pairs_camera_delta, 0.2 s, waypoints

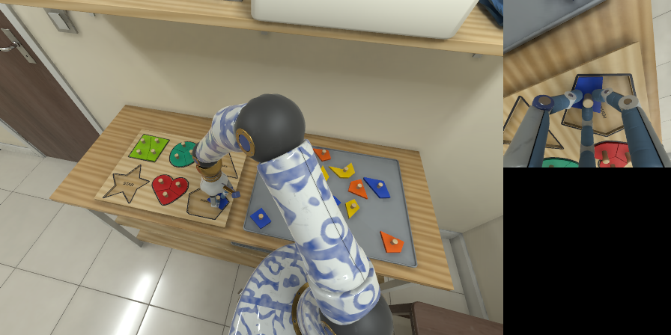R -120 108 815, 1 58 82, -91 35 -24, 18, tips 0 -17 146, 15 8 146, -14 9 146. Base. Camera 1526, 0 -57 -82

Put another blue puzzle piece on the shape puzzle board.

position x=+4 y=-12 z=-17 rotation rx=+0.0 ry=+0.1 rz=+0.2 grip=+8 thumb thumb_x=+0 thumb_y=-4 thumb_z=+0 index index_x=+3 index_y=+2 index_z=+0 middle middle_x=-4 middle_y=+2 middle_z=+0 | base forward=+0 left=+0 turn_left=+0.0
